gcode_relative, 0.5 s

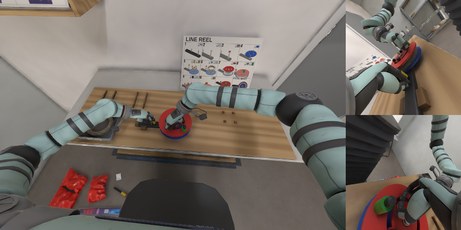R 406 33 68, 1 0 -100, -46 89 0, 3, tips 14 26 90, 16 47 91, 5 37 54. L 443 159 39, 8 -29 -95, -25 92 -30, 0, tips 12 -43 102, 19 -46 105, 4 -40 103. Base. Camera 124 6 588, 56 6 -83, 8 -100 -1

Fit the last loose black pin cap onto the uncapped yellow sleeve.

T1 G91 G1 X-2.5 Y0.5 Z-10.5 A-0.2 B-2.5 C0.1 S0.0
T1 M100 (thumb) 0.4 1.0 -0.9
T1 M100 (index) 0.6 -1.1 -0.8
T2 G91 G1 X-0.3 Y-0.1 Z0.2 A0.0 B0.0 C0.0 S0.1
